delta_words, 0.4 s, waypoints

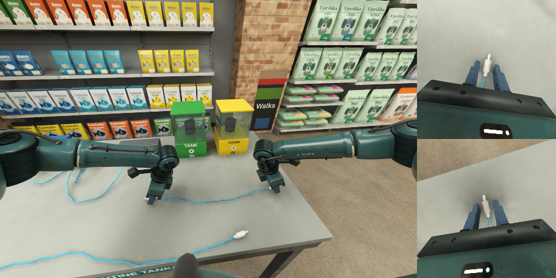R 268 476 357, 42 91 3, 9 0 -100, 30. L -213 477 311, -42 91 -4, -9 0 100, 30. Base. Camera 496, 0 56 83, 100 0 0

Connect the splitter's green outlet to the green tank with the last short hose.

R down 5 tipaway 0 L down 4 tipaway 0 B500500500
